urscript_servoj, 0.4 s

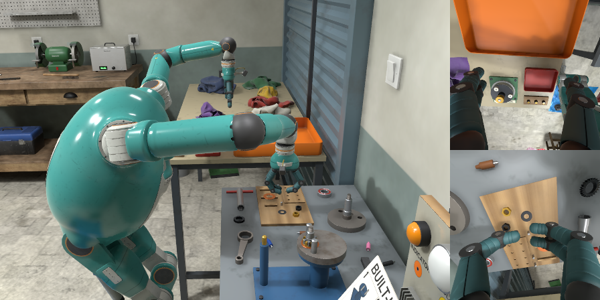R joints 120 46 -95 91 -79 73 78, 529 -57 86, 1 2 -100, -98 18 -1, 14, tips 0 -16 129, 12 15 131, -12 15 131. L joints 125 122 -87 109 -72 100 -75, 362 499 252, 1 0 -100, 0 -100 0, 126, tips 0 75 145, 12 -74 147, -12 -74 147. Torso joints 397. Base. Camera 344 -1220 726, 0 92 -38, 100 -1 -2
servoj([2.0996, 0.8101, -1.6533, 1.5904, -1.3777, 1.2676, 1.3644]) # right
rq_move(227) # right
set_thumb([0.000, -0.016, 0.129]) # right
set_index([0.012, 0.015, 0.131]) # right
set_middle([-0.012, 0.015, 0.131]) # right
servoj([2.1818, 2.1226, -1.5152, 1.8965, -1.2644, 1.7446, -1.3091]) # left
rq_move(0) # left
set_thumb([0.000, 0.075, 0.145]) # left
set_index([0.012, -0.074, 0.147]) # left
set_middle([-0.012, -0.074, 0.147]) # left
set_torso([0.397])
set_base([0.000, 0.000, 0.0000])

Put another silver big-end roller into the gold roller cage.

servoj([2.0673, 0.6705, -1.6534, 1.4776, -1.4001, 1.2601, 1.2902]) # right
set_thumb([0.000, -0.017, 0.129]) # right
servoj([2.1818, 2.1229, -1.5154, 1.8963, -1.2636, 1.7441, -1.3095]) # left
